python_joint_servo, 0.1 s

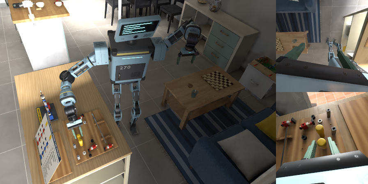R joints 27 63 -23 85 -106 33 -15, 537 -499 63, 70 18 -69, 25 -97 0, 39. L joints 14 132 25 105 137 -97 28, 334 367 513, 0 0 -100, 0 -100 0, 110. Torso joints 488. Base. Camera 1423 -359 1403, -67 23 -71, 25 97 8
right.servo_j([0.468, 1.094, -0.405, 1.489, -1.844, 0.584, -0.255])
right.gripper.move(0.039)
left.servo_j([0.252, 2.310, 0.429, 1.834, 2.397, -1.691, 0.485])
left.gripper.move(0.110)
torso.move(0.488)
base.move(0.000, 0.000, 0.000)

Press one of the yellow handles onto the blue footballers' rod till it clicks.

right.servo_j([0.467, 1.091, -0.406, 1.486, -1.847, 0.581, -0.255])
